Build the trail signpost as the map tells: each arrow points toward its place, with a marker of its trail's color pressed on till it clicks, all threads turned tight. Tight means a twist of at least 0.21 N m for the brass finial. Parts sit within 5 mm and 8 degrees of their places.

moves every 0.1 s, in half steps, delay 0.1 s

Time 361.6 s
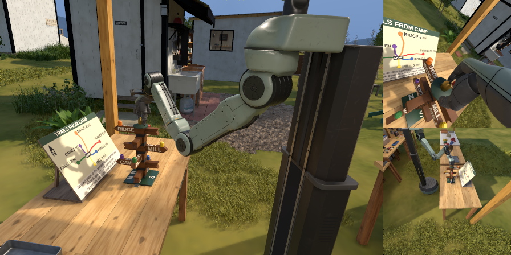C519 R440597550499600500453500588025t519528649i519592651m508552589r486549579e503594477

R530498470i500490499
R510498464i501489499
R492500468i500491499
R473502477i500493499
R461504488i500497499
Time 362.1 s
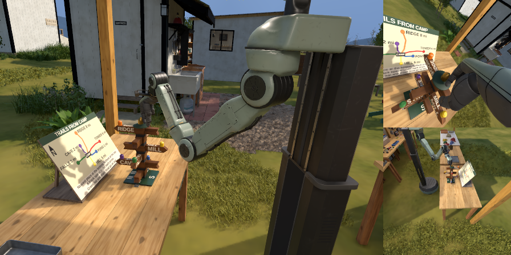C519 R445596544499600500454499589019t519528649i520579650m508552589r486549579e506599474

R458506504i499502500
R461506518i498507501
R474504529i497511502
R490504534i497513502
R501502526i497516502
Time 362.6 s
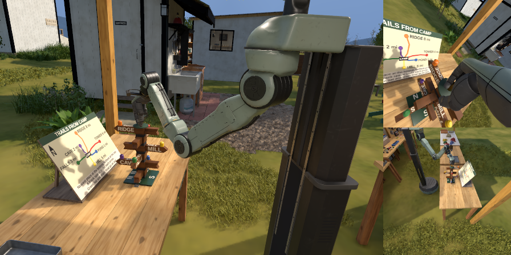C519 R436597545500600500452500588015t519528649i521573648m508552589r486549579e501595475

R507500518i497516502
Ri496517502
Ri496518502
R507500512i495519502
R502500508i495520502
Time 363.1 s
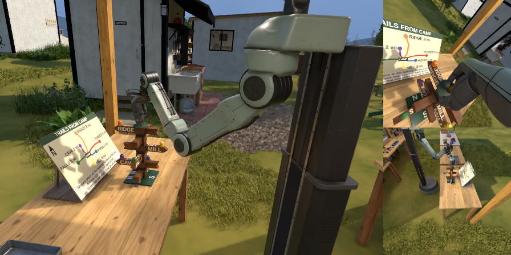C519 R435597546500600499451500587017t519528649i521577648m508552589r486549579e501594476

R494500504i495521502
R491500518i495520502
R491500526i499497500
R505500524504500502500i501488499
R519500519508500504500t500503500i501506499
